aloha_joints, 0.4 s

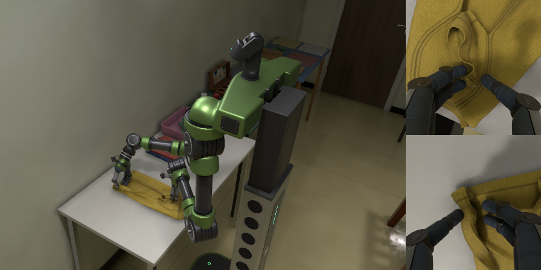R joints -21 27 63 48 -70 109, 600 89 32, -1 19 -98, -10 -98 -19, 26, tips 0 -22 145, 12 21 146, -12 21 147. L joints -39 -16 120 14 -72 151, 321 6 35, 0 11 -99, 38 -92 -10, 19, tips 0 19 146, 12 -18 147, -12 -17 146. Torso joints 629. Base. Camera -407 1178 1328, 38 -74 -55, -86 -50 8
[-0.688, -0.279, 2.089, 0.249, -1.260, 2.627, 0.15, 0.000, 0.019, 0.146, 0.012, -0.018, 0.147, -0.012, -0.017, 0.146, -0.369, 0.478, 1.097, 0.835, -1.228, 1.901, 0.20, 0.000, -0.022, 0.145, 0.012, 0.021, 0.146, -0.012, 0.021, 0.147, 0.629, 0.000, 0.000, 0.000]

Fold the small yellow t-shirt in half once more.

[-0.671, -0.293, 2.097, 0.291, -1.234, 2.597, 0.15, 0.000, 0.018, 0.146, 0.012, -0.017, 0.147, -0.012, -0.017, 0.146, -0.419, 0.514, 1.085, 0.676, -1.248, 1.991, 0.19, 0.000, -0.021, 0.146, 0.012, 0.020, 0.146, -0.012, 0.020, 0.146, 0.629, 0.000, 0.000, 0.000]
